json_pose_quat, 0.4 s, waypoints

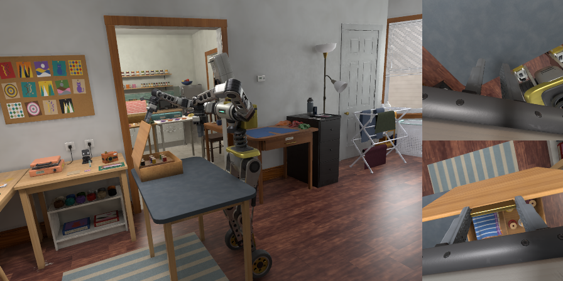R 588 -291 1201, 46 2 -89, 4 -100 0, 70. L 326 145 1121, 0 0 -100, -68 -74 0, 26. Base. Camera 817 1611 1416, -35 -91 -21, -93 37 -7
{"right": {"position": [0.588, -0.291, 1.201], "rotation": [0.006, -0.971, -0.017, -0.238], "gripper": 0.070}, "left": {"position": [0.326, 0.145, 1.121], "rotation": [0.002, 0.931, -0.364, 0.002], "gripper": 0.026}, "base": [0.000, 0.000, 0.000]}

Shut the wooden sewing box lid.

{"right": {"position": [0.545, -0.292, 1.179], "rotation": [0.002, -0.977, -0.015, -0.211], "gripper": 0.063}}
